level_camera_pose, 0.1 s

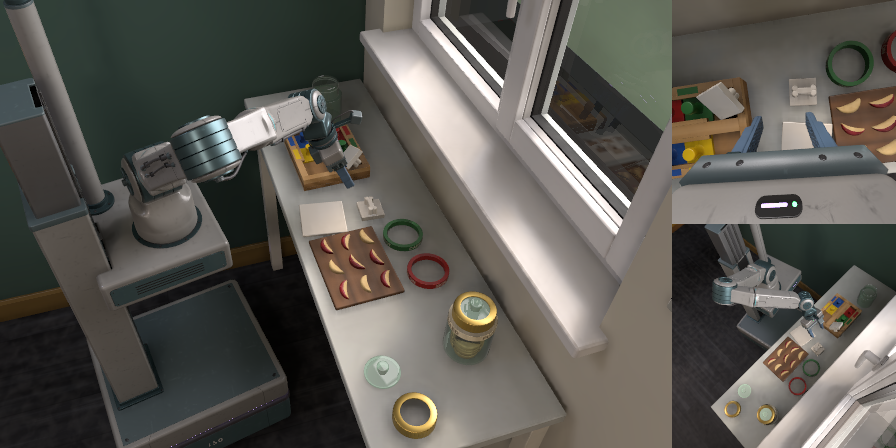R 16 977 1135, 38 92 10, 24 0 -97, 61. Base. Camera 1079, 0 71 70, 100 1 0
R504744534538592510524500403061 B500500500

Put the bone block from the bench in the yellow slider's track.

R511747528539592509522500402061
